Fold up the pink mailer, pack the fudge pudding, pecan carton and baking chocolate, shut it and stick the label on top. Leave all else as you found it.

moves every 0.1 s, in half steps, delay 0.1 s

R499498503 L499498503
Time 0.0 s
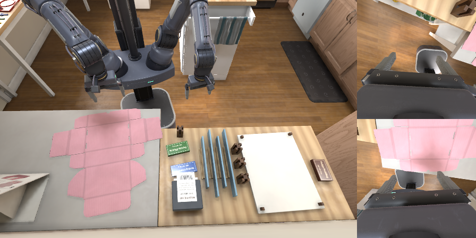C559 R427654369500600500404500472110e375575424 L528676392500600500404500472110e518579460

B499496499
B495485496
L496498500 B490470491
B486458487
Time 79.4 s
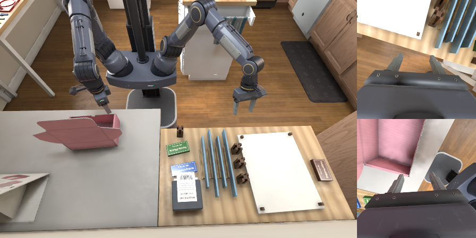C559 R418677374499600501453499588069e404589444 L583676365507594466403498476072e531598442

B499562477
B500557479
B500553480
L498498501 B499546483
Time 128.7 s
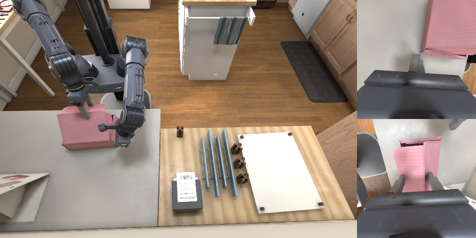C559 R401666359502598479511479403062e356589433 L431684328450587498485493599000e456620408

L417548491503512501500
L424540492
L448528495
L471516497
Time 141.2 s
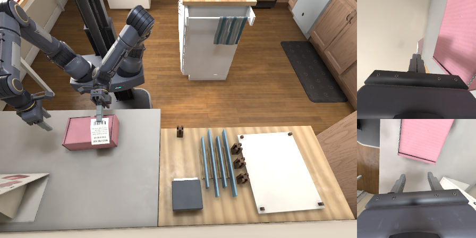C559 R364667343500600499545499410060e342593417 L413667347510521403498598520000e461603427

R601482495497472499500 L404500540e423516456
R595484496496474500500 L415506535496498500500e425518460
R575488497497480499500 L446520521e446522465
R549490499498486501500 L479530507e472522472
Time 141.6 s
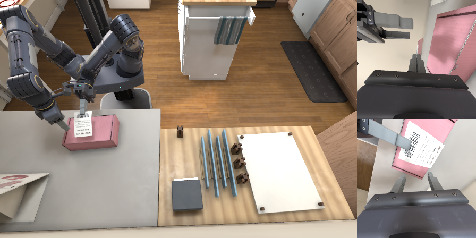C559 R384664342500600497561498421060e351596414 L393668355512517402498598517000e445606418

R530494501500492500500 L497524499
R514496502499496498500 L500512500
R503498501 L498504501
R501498502
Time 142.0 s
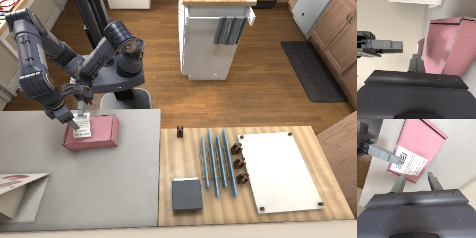C559 R392663341500600497566497425060e355598413 L390673356512517402498599517000e440609414

hold
hold
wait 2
L501506502500502500500
R499502503 L501516502
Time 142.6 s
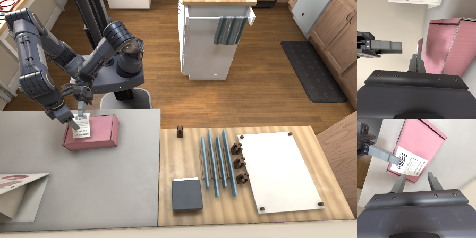C559 R392663341501600497566497425060e355598413 L390673356512517402498599517000e440610414

R499514503 L501526502
R498528501 L499530503
R500546500 L499532507502502499500
R501560502 L501530511
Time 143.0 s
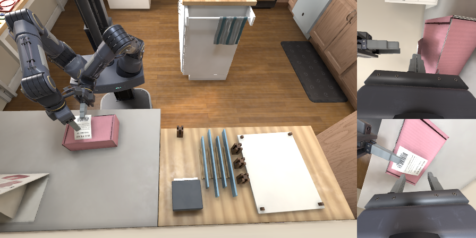C559 R392666341501600497566497425060e355598412 L390678356511517402498599517000e439612411

R501566506498502501500 L500526509500500500500e493522481
R499564507 L499518507
R497548508 L500508504
R497536508500500500500
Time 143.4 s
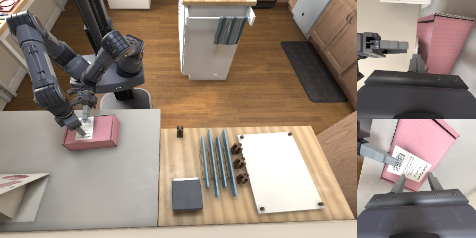C559 R392680341500600496566497425060e356599411 L390684357510518402499598518000e437616408

R499526507
R502520504e512506496 L498498501500500500513
R501520502 L498494501
R501522502 L498486501
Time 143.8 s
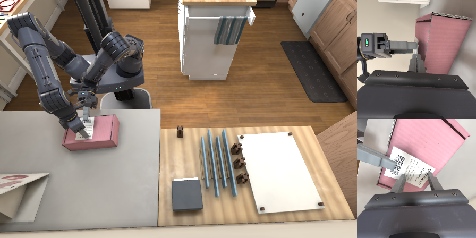C559 R392686342500600496566497425060e357600410 L390685357511519402499598519000e437617407

R499520503
hold
L500498504
hold
